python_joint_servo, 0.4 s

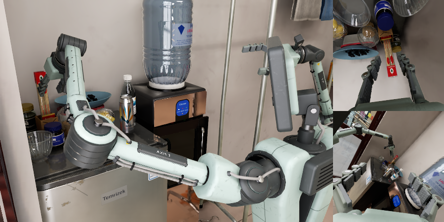R joints 64 59 -1 130 -62 61 -16, 362 -108 304, 35 94 -7, 86 -29 43, 116. L joints 140 61 -115 78 -92 69 -154, 687 479 208, 74 14 -66, -19 98 0, 48. Torso joints 175. Camera -274 661 467, 78 -52 -35, -55 -83 1
right.servo_j([1.112, 1.032, -0.013, 2.276, -1.081, 1.065, -0.272])
right.gripper.move(0.116)
left.servo_j([2.439, 1.065, -2.011, 1.368, -1.610, 1.212, -2.686])
left.gripper.move(0.048)
torso.move(0.175)

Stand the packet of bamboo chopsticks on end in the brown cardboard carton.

finish()
